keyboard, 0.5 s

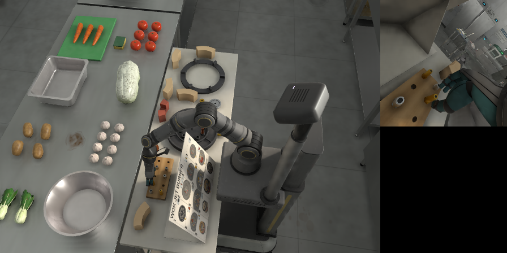R -203 1480 685, 0 100 1, -15 1 -99, 31, tips 13 18 105, 18 61 106, 3 61 106. Base. Camera 1560, -1 83 56, 100 1 0

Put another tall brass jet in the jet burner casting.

> f26 x24 thumb 0 10 0 index 0 -12 0 middle 0 -10 0
